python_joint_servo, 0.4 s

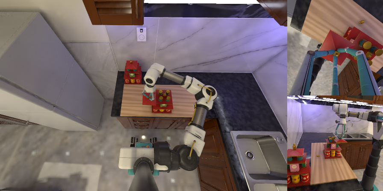R joints 92 32 -83 101 -87 97 -21, 462 -37 286, 0 1 -100, 1 -100 -1, 12, tips 0 -7 198, 13 8 199, -12 8 199. Torso joints 476. Base. Camera 42 -3 1131, 46 1 -89, 2 -100 0
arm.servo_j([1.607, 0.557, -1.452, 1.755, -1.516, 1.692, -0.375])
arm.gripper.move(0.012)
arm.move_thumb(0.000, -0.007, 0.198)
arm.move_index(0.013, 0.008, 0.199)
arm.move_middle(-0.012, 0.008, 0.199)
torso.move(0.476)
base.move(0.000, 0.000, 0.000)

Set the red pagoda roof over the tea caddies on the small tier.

arm.servo_j([1.648, 0.757, -1.410, 1.684, -1.488, 1.773, -0.638])
arm.gripper.move(0.000)
arm.move_thumb(0.000, 0.000, 0.195)
arm.move_index(-0.005, 0.003, 0.193)
arm.move_middle(0.005, 0.003, 0.193)
